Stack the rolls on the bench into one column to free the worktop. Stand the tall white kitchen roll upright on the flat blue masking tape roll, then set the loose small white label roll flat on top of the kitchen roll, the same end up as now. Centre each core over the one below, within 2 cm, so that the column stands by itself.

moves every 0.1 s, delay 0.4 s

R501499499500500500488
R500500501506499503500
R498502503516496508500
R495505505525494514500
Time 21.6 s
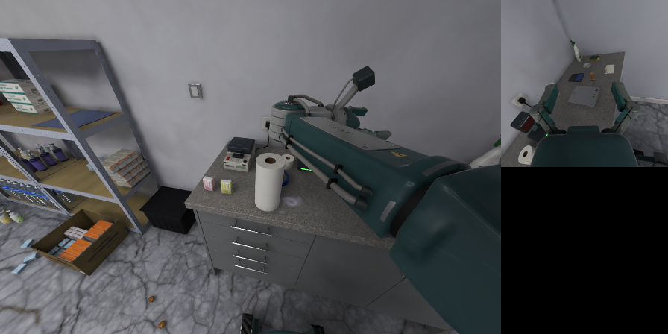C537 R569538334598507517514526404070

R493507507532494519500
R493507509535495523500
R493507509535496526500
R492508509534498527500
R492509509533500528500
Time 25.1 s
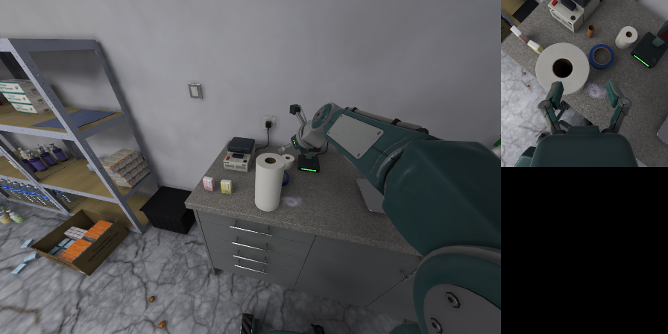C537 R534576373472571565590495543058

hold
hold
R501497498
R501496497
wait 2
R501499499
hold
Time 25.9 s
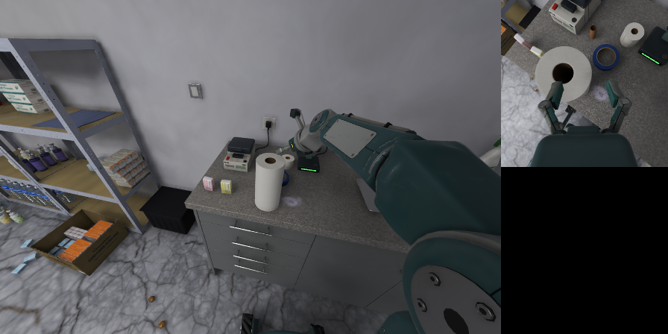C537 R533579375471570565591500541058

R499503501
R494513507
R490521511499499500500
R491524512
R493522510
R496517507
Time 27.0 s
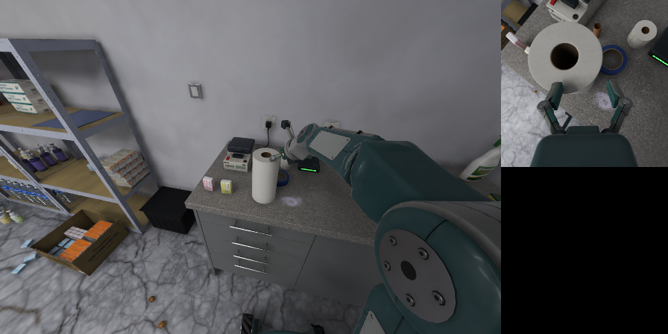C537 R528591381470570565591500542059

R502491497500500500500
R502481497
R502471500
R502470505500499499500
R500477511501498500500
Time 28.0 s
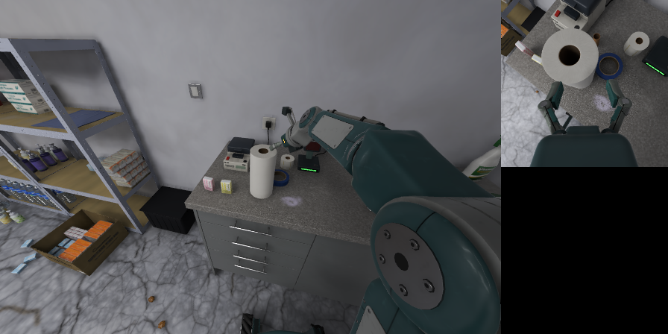C537 R528580385468570564590501544058

R497503506
R493509515
R491516522
R490518524501500500500
R492517517
R496514509
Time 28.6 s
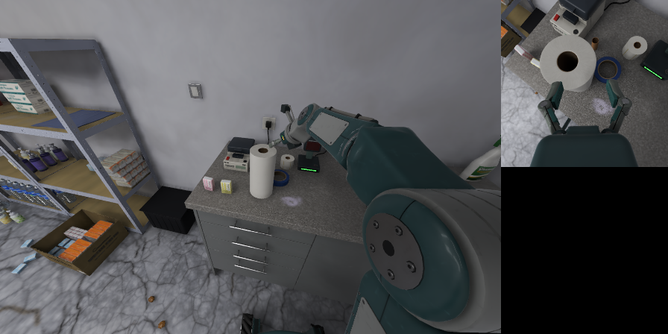C537 R527580388469570565590500543058

R498511504
R499509503
R500503501
hold
hold
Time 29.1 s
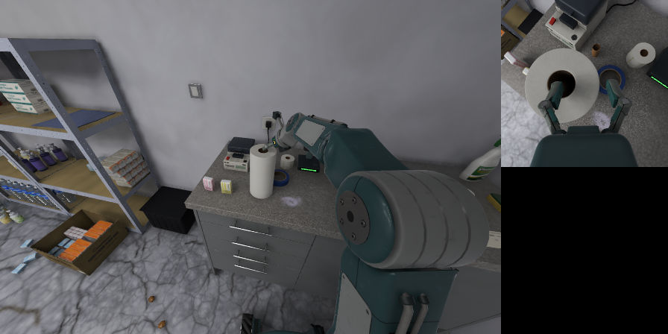C537 R523590399469569565590500543058

R501498499500500500460
R501498499500500500460
R501498499500500500460
R501498498500500500460
R501499498500500500490
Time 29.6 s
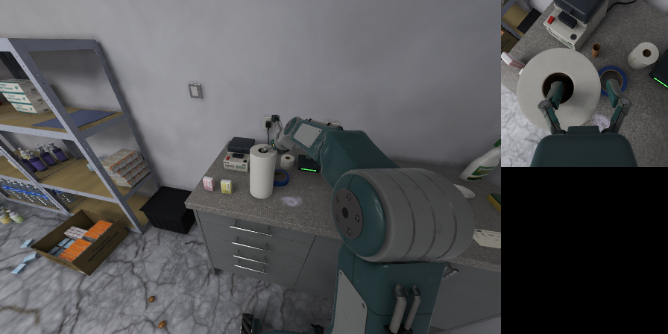C537 R522592400469569565590500543058

R501499499500500500490
R501499499500500500490
hold
hold
R501499498500499500490
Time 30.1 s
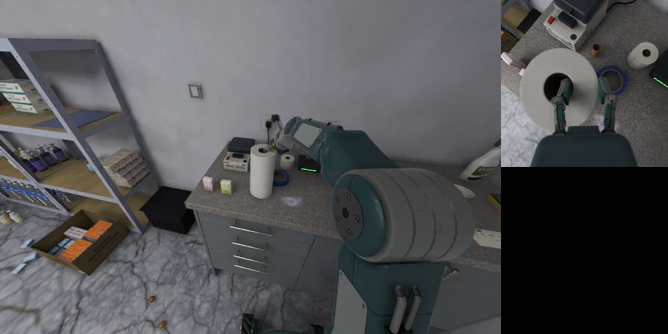C537 R522592400469570565590500543035

hold
R500500499500500500500
hold
hold
R501500498500500500490
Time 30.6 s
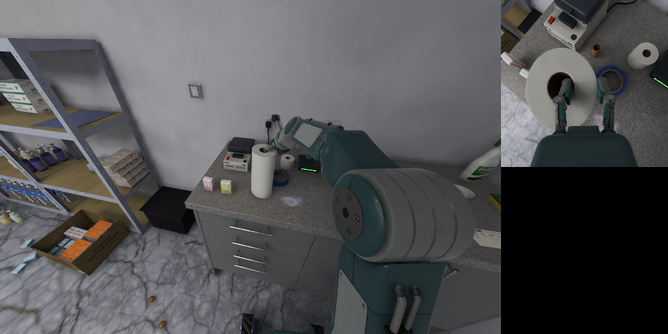C537 R522592400468569565590500544031

hold
R501493499
R500483499
R502469500
R507461503501501500500
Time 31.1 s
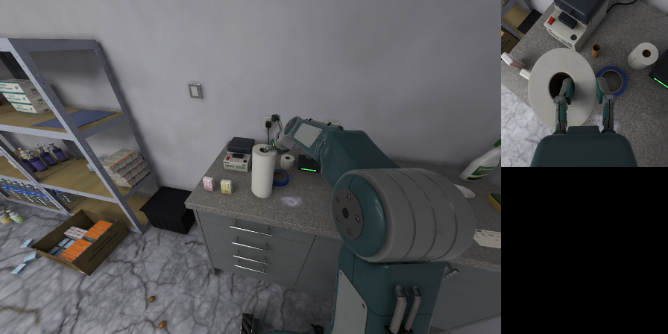C537 R522592400469569565590500543030

R517466511501503501500
R528481521500505501500
R536495527500506500500
R537500529501507500500
R535503527501507501500
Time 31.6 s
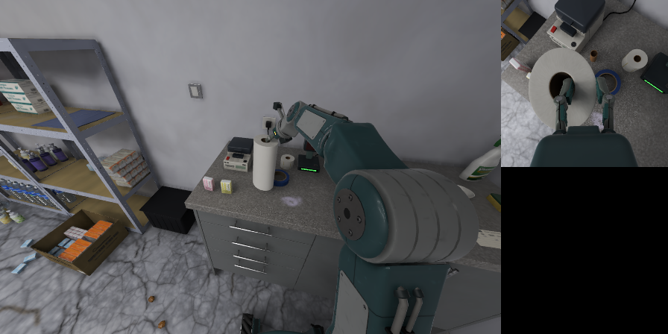C537 R524579401470569565590500543030

R531507524500505500500
R522510516500503500500
R511513507
R503509500
R501504498
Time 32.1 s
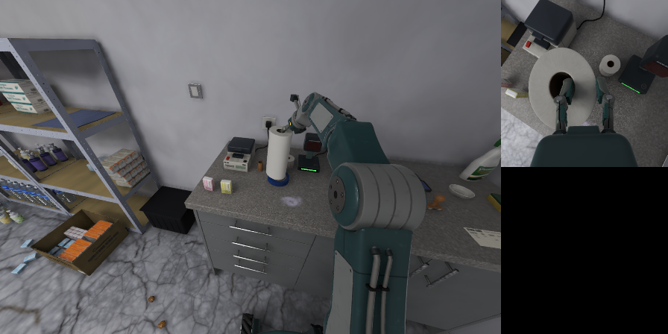C537 R542579416477569568595500532030

hold
hold
R500498498
R500500496
R501501495
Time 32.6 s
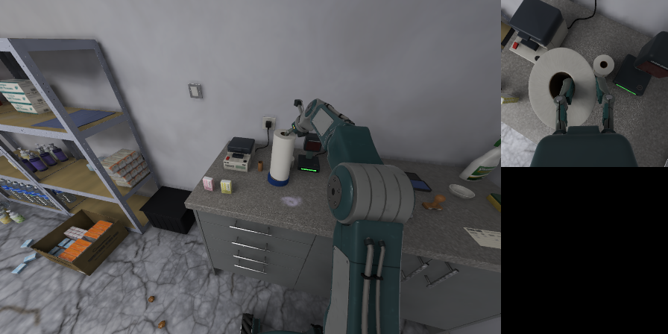C537 R546584420478569569595500530030

R501501496
R501500497
R500500497
R500500498
hold
R501500499
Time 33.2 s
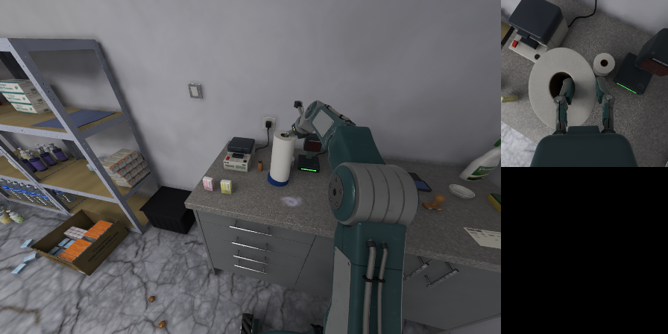C537 R546585419478569569595500530030

hold
R501501498
R501498499
R501498499
hold
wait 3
